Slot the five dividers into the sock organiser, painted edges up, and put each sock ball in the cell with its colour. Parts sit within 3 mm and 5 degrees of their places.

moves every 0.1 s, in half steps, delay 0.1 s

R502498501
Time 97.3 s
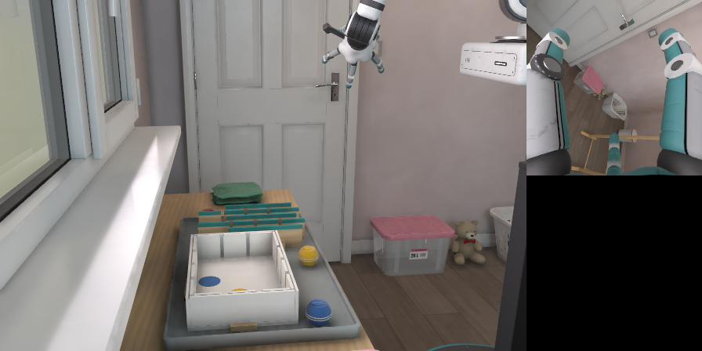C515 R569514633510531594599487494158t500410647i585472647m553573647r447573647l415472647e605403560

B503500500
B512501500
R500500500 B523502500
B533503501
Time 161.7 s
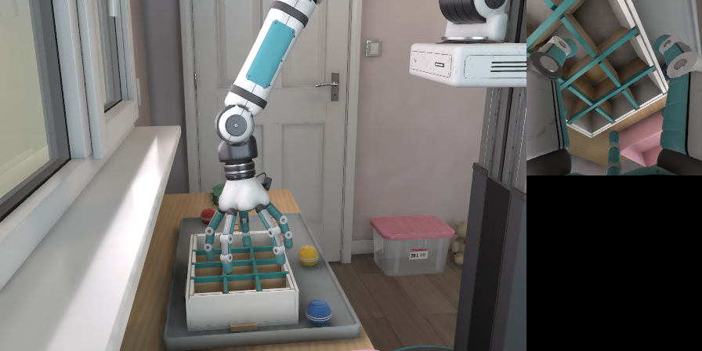C515 R495602478510599488513487402142t500423647i576475647m547565647r453565647l424475647e540453509

R562498579508496506500t500504500i490503500m494492500r506492500l510504500
R564498580508496506500t500505500i489503500m494491500r506491500l510504500
R566498578508496506500t500506500i489504500m493491500r506491500l511503500
R564498580508496506500t500507500i489504500m494491500r506491500l511503500
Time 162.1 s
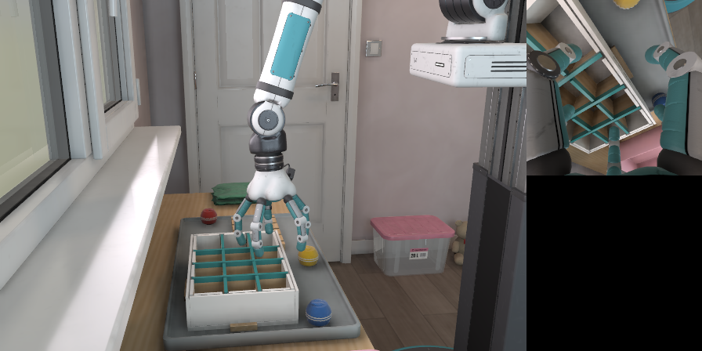C515 R509602494506600493517492402121t500429647i564479647m540554647r460555647l436480647e542444514

R564500580506496507500t500507500i489504500m494491500r506491500l511503500
R561504575505496505500t500508500i489503500m493491500r507491500l511504500
R553508567507496504500t500508500i489503500m493491500r507491500l511504500
R536514544t500509500i489504500m493490500r507491500l511504500
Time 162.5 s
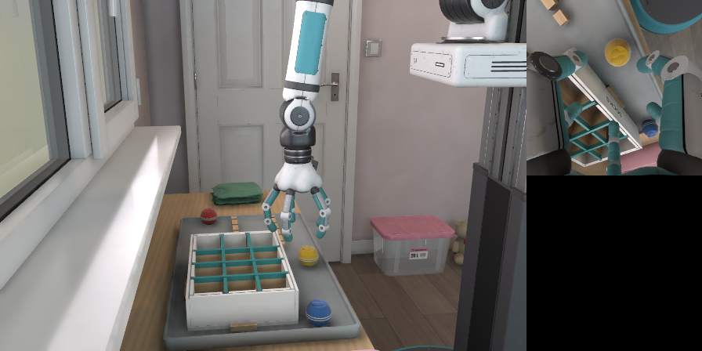C515 R522602511502600498520498402098t500438647i551483647m532544647r467544647l449483647e541440520

R520518522502498501500t500509500i489504500m493490500r507491500l512504500
R509512510t500510500i488504500m493490500r507490500l512504500
Rt500510500i488504500m493490500r507490500l512504500
Rt500511500i489504500m493490500r507490500l511503500
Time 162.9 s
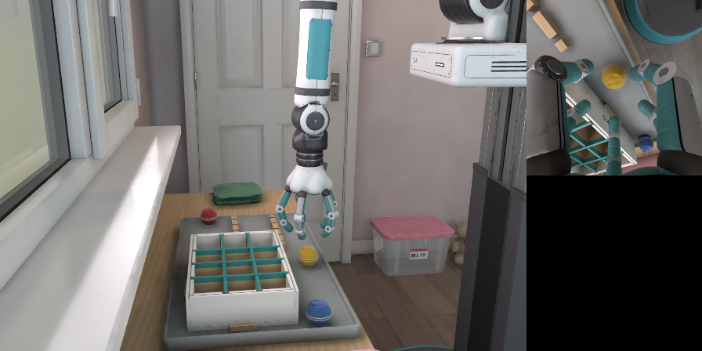C515 R525605516500600500521500402073t500449647i538488647m524533647r475534647l462488647e540442521

Rt500511500i495502500m496495500r504495500l505502500
Rt500511500i495501500m497496500r504495500l504501500
Rt500511500
Rt500504499i493502498m496494498r504494498l507502498
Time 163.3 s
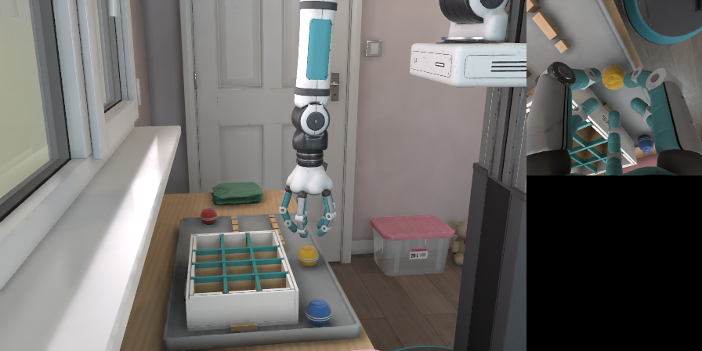C515 R525605516500600500521500402052t500463647i530490647m519526647r481526647l470490647e540442521

Rt500501500i499500500m499499500r501499500l501500500
R502510499t500503500
R502528499t500507498i493502497m495494497r505494497l507502497
R502542501t500501500i501500500m501501500r500501500l499500500
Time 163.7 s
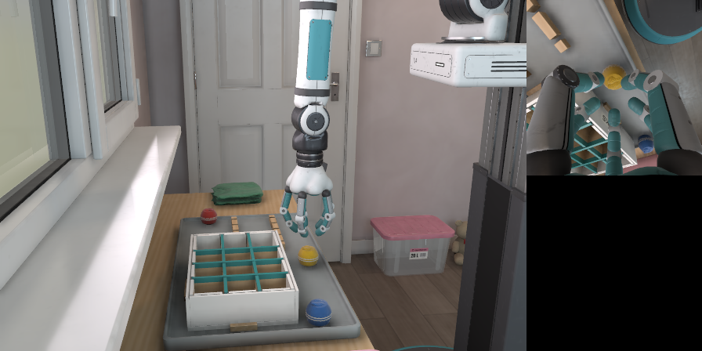C515 R525607516500600500521500402045t500467647i528491647m517524647r483524647l472491647e539445520

R501548502501500502500t500501500r499501500
R501542502
R502528501
R502512501
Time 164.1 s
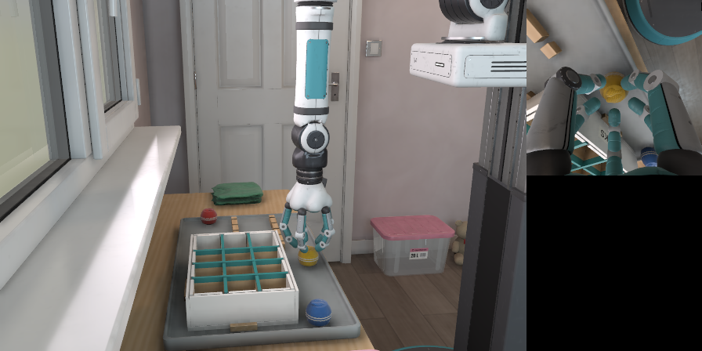C515 R525617516500600500521500402043t500469646i528491646m517524646r483524646l472491646e536454519

hold
hold
hold
Rt500504500i497501500m498497500r502497500l503501500
Rt500505500i496501500m497496500r503496500l504501500
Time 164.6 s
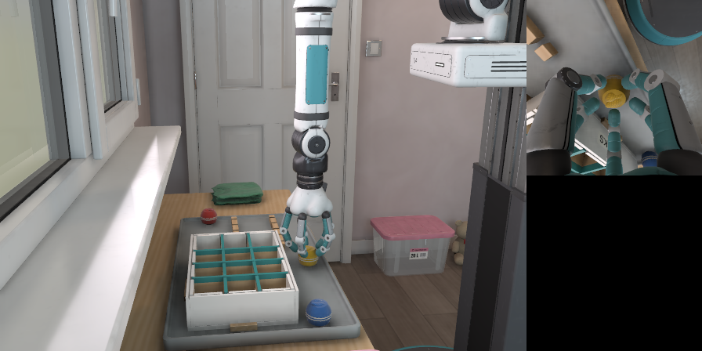C515 R525618516500600500521500402043t500470647i528491646m518524647r483524646l472491646e536454519

Rt500505500l504501500
Rt500505500i496501500m497496500r503496500l504501500
Rt500505500i496502500m497496500r503496500l504501500
Rt500499500i496502500m498498500r500500499l505502500
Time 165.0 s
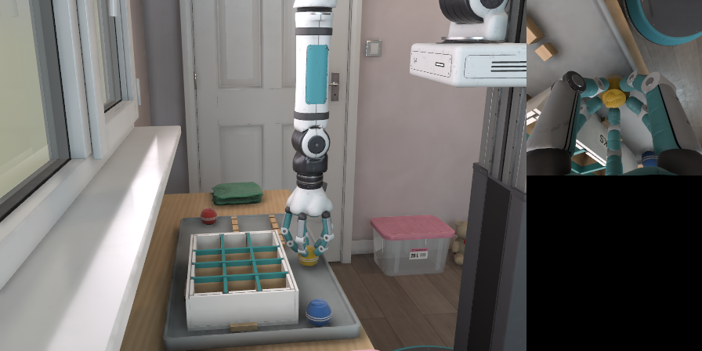C515 R525618516500600500521500402033t500476647i523492647m515520647r485520647l476492647e536454519

Rt500503498i497501498m498497498r502497498l503501498
Rt500506497i493502496m495493496r505492496l508503496
R502498501
R501492502r505493497
R501484502l507502497
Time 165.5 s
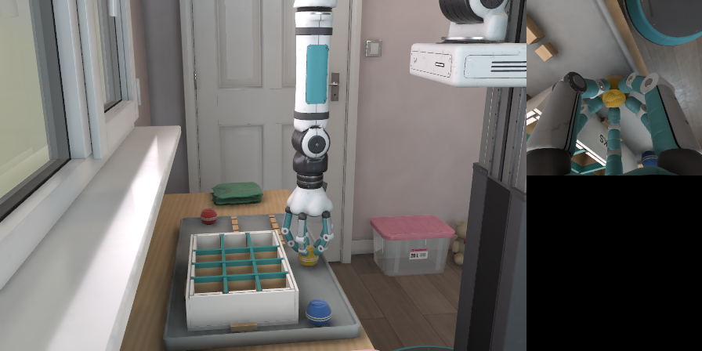C515 R525617516500600500521500402031t500477646i522493646m514519646r486519646l477493646e536453519

R502474501
R502452501
R499428498500498500500
R491416488500490500500
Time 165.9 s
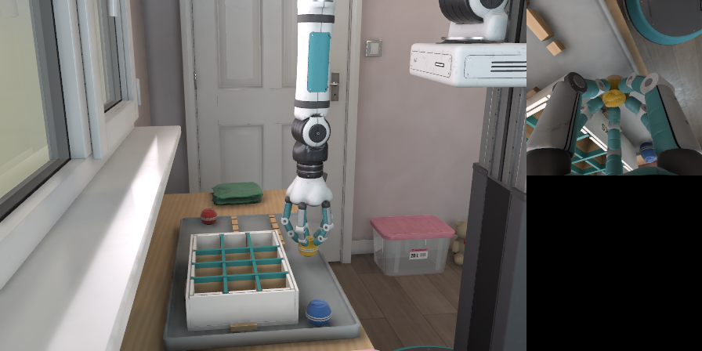C515 R525607515500600500522500402030t500477646i522493646m514519646r487518646l477493646e540444520

R475416476500482500500
R458436457499476498500
R443462441499476498500
R433484433500476500500i494503497r503495497
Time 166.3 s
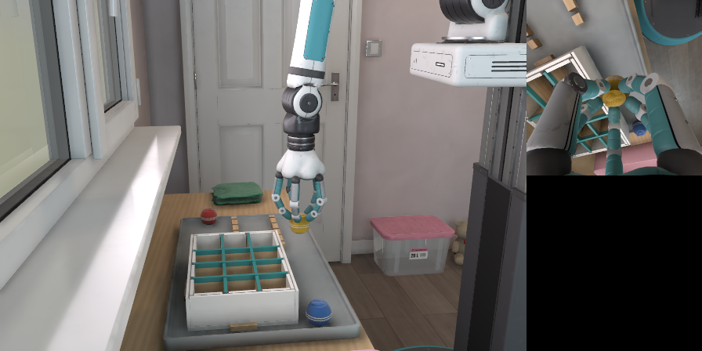C515 R516594506500600500537500407029t500478646i522493646m514519646r487518646l477492646e546434517

R430494431500476500500
R432498431500476500500
R432498429498476501500
R434500430498476501500r503496498
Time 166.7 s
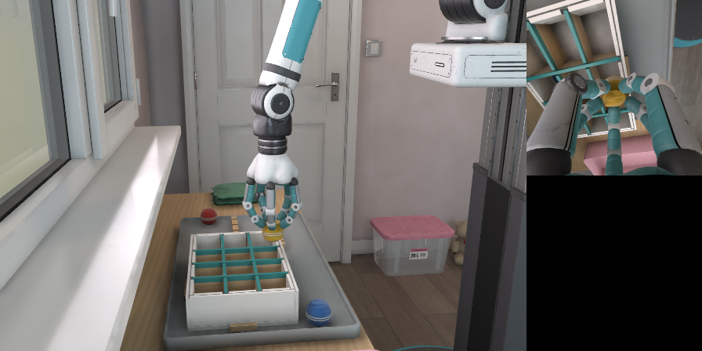C515 R500593490500600500554500416028t500478646i522493646m514519646r487517645l477492646e545441510

R434502430498476501500
R444524442501478502500
R458550459501484502500i494502498
R478558479498492501500
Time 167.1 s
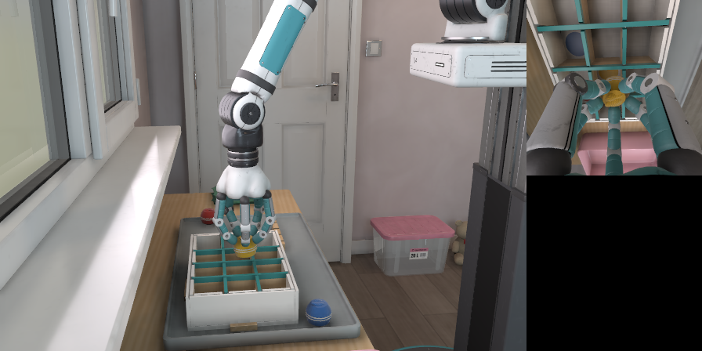C515 R488599477501600501566500425028t500478646i522493646m513518646r488517646l477492646e542454505

R492548494
R501534502
R503522503
R503512503i494503497
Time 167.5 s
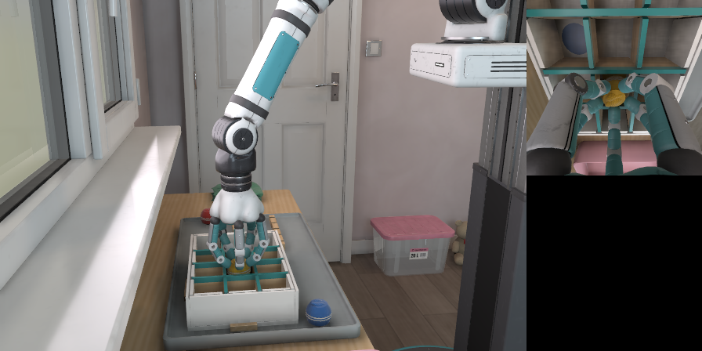C515 R487608476501600500567500426027t500479646i522493646m513518646r488517646l477492646e540463504

R502504501
hold
hold
Rt500497500i501500500m501501500r498502500l500500499
Rt500491499i505498499m503504499r497504499l495498499
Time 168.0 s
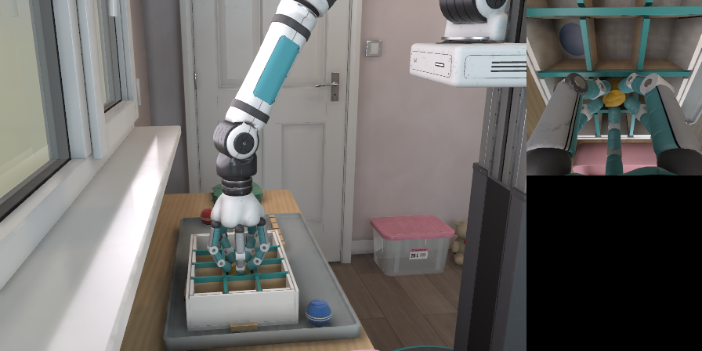C515 R487609476500600500567500426027t500479646i522493646m513518646r488517646l477492646e540463504

Rt500493498r497504499
Rt500493499i505498499m503504499r497504499l494498499
Rt500499501i503499501m503504501r497503501l497499501
Ri501500501m501502501r499502501l498500502
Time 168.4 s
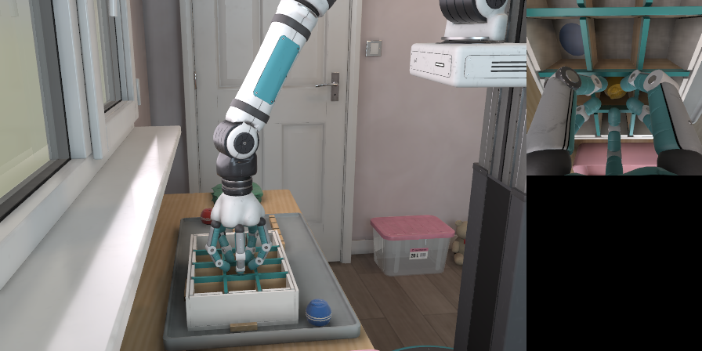C515 R487609476500600500567500426039t500471644i527491645m516522645r484522645l473491645e540463504

Ri499500501l502501501
Rt500501501l503502501
Rl503502501
hold
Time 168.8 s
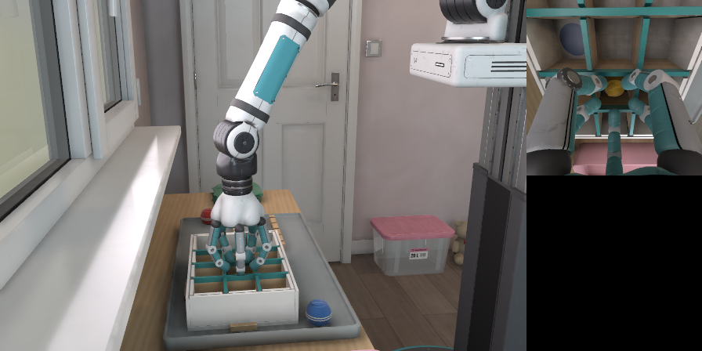C515 R487609476500600500567500426041t500472646i527491646m517523646r484523646l475492646e540463504

Rm500499501r500499501l499500501
Rl498499500
R502496501m500500501r499500501l497499500
R502484501r500500501l497499500
R508472498
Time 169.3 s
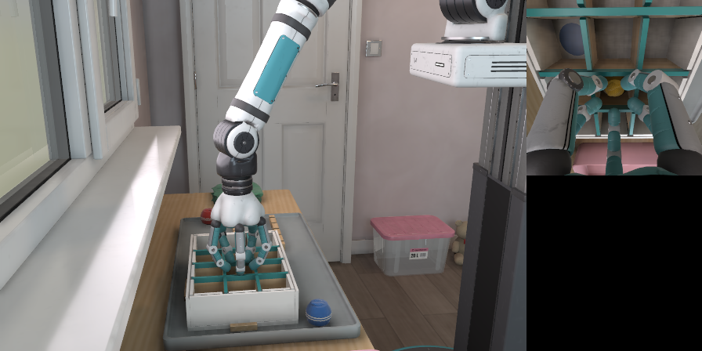C515 R487608476500600500567500426040t500472646i526491646m516523647r483523647l474492647e540462504

R533468483
R560472468
R579480454
R588492450
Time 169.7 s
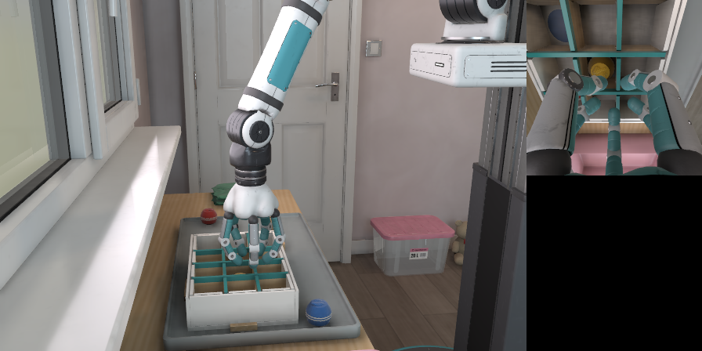C515 R498602470500600500567500426040t500472646i526491646m516523647r484522647l473492647e545453499

R590498449
R590500449500500500500
R584502451
R578506457
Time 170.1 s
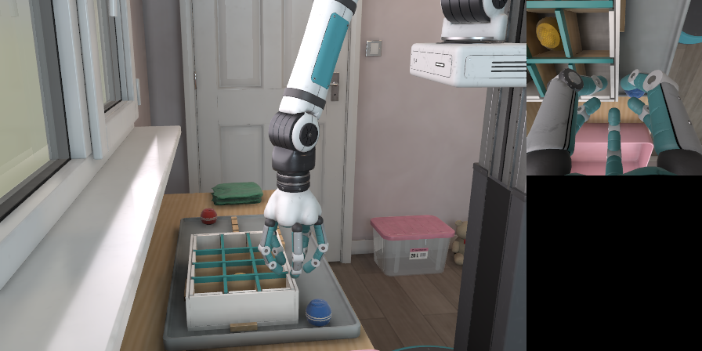C515 R517603458500600500567500426040t500472646i526491646m516523647r484522647l473492647e554449489

R553512472
R527516487
R512512497
hold
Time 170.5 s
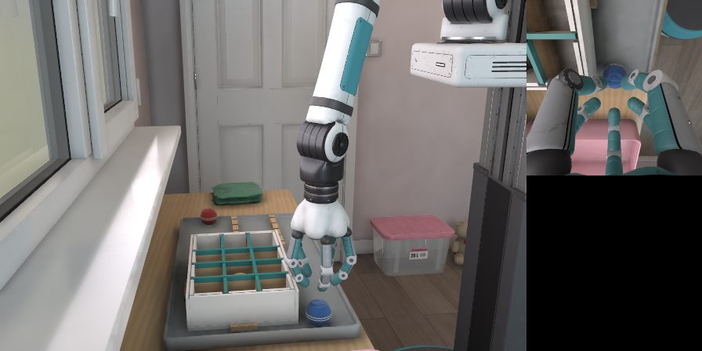C515 R525606454500600500567500426040t500472646i526491646m516523647r484522647l473492647e557451485

hold
hold
hold
R501514504m499499499r501498499l501500499
R501530504t500504499i494502498m496494497r505493497l507502497
